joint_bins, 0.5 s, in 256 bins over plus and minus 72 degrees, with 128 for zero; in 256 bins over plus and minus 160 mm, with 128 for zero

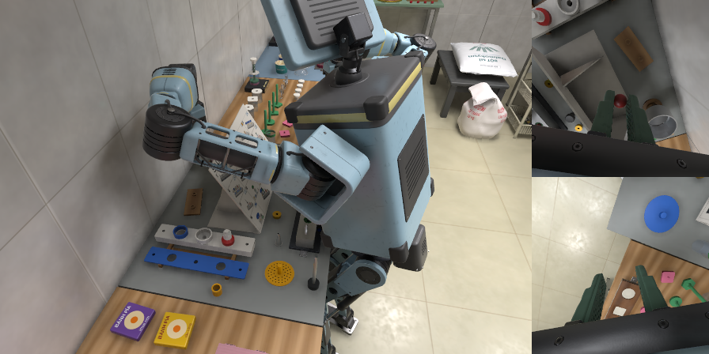R joints 100 99 -62 141 -75 101 -100, 256 -398 282, 1 -1 -100, 59 81 0, 40. L joints 132 33 -105 94 109 -86 -48, 503 161 301, 0 -1 -100, 96 -28 1, 17. Torso joints 468. Base. Camera -216 821 916, 43 -63 -64, -84 -54 -3

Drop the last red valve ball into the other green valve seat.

128 128 127 128 127 128 128 92 135 129 132 166 132 134 164 32 129 128 128 128
